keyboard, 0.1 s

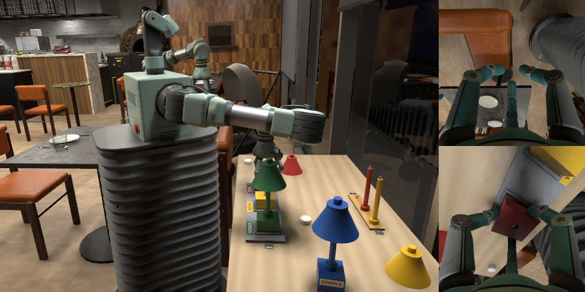R 158 498 1079, 0 100 -2, -100 0 10, 58, tips 0 -32 145, 35 19 147, -34 20 147. L -92 270 1602, 0 100 0, 41 0 -91, 29, tips 0 23 146, 20 -11 146, -19 -11 146. Base. Camera 559, -1 32 95, 100 3 0

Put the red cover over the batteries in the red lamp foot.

R> f1 s1 x14 L> x1
